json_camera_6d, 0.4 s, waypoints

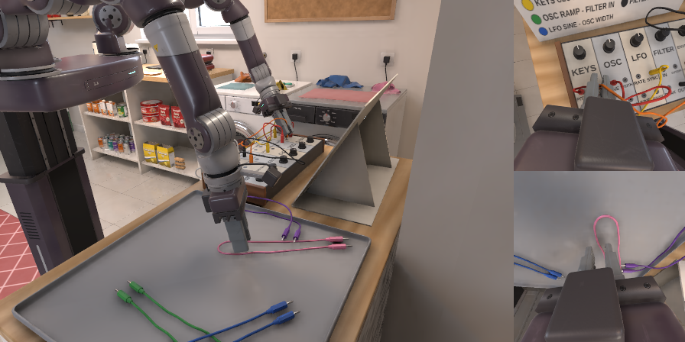R -30 133 641, 20 90 40, 8 -42 90, 22. L 101 -133 1105, 40 90 -17, -82 27 -51, 9. Base. Camera 1286, -3 -91 -42
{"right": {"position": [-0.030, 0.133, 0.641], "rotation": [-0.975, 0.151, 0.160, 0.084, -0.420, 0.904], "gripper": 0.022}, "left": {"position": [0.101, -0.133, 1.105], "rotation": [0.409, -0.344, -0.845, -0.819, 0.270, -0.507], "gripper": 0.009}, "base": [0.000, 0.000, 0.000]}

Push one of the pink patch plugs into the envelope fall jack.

{"right": {"position": [-0.028, 0.150, 0.649], "rotation": [-0.975, 0.152, 0.160, 0.083, -0.417, 0.905], "gripper": 0.022}, "left": {"position": [0.102, -0.130, 1.106], "rotation": [0.411, -0.342, -0.845, -0.819, 0.268, -0.507], "gripper": 0.000}, "base": [0.000, 0.000, 0.000]}
